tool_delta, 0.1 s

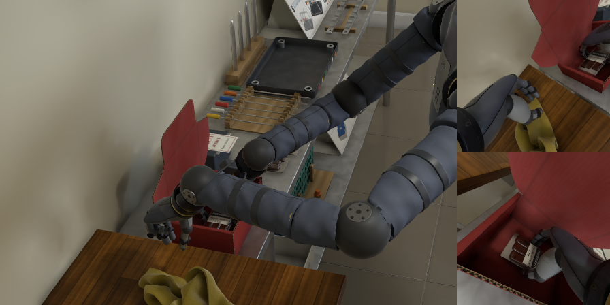R -106 1160 1411, 0 100 0, -94 0 33, 61, tips 15 10 125, 24 85 125, 7 86 126, -11 43 56, -22 41 51. L -182 1014 1170, 0 100 0, 77 0 -64, 23, tips 15 -28 124, 24 -65 126, 6 -65 125, -10 -40 67, -22 -39 60. Camera 1182, -4 57 82, 100 7 0

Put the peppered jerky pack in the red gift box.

R499500502501500500512t500492500i500507500m500507500r500498503l500499502 L500500500t500500500i499500500m500500500r500500500l500500500
